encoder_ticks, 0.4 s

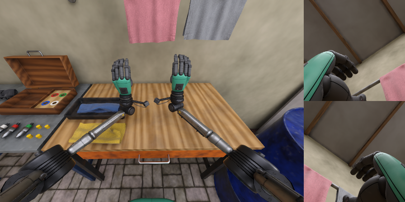R joints 46 18 -46 71 -135 -77 146, 610 -110 1141, 78 1 63, -63 1 78, 44, tips 15 17 124, 21 76 126, 4 76 125, -13 77 122, -28 79 109. L joints 46 21 -51 71 -130 -81 144, 602 114 1127, 78 0 62, 62 0 -78, 44, tips 15 -17 124, 21 -76 125, 4 -76 125, -13 -77 122, -27 -79 109. Torso joints 250. Base. Head 0 34. Camera 140 0 1311, 75 0 -66, 0 -100 0
2568,2252,1525,2853,515,1167,3710,44,15,17,124,21,76,126,4,76,125,-13,77,122,-28,79,109,2577,2284,1463,2860,574,1122,3684,44,15,-17,124,21,-76,125,4,-76,125,-13,-77,122,-27,-79,109,250,0,0,2048,2047,2440

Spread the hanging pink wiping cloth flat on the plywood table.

2608,2227,1516,2785,488,1104,3736,44,15,17,124,21,76,125,4,75,124,-13,77,122,-27,79,109,2626,2240,1453,2765,540,1053,3719,44,15,-17,124,21,-76,125,4,-76,125,-13,-77,122,-27,-79,109,250,0,0,2048,2047,2440
